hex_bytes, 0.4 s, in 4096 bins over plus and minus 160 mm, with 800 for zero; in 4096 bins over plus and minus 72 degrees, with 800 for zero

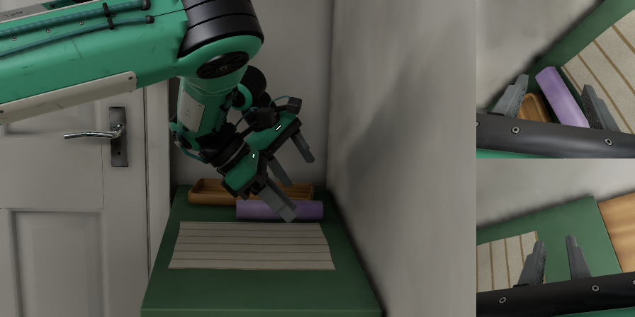R 86 340 1026, 71 70 0, -7 8 -99, 26. L 126 344 1307, 54 83 14, -63 51 -59, 68. Base. Camera 1332, 0 24 97, 100 -1 0

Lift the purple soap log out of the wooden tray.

8D099693A84668572DC276027B48136AB66D54B617800800800
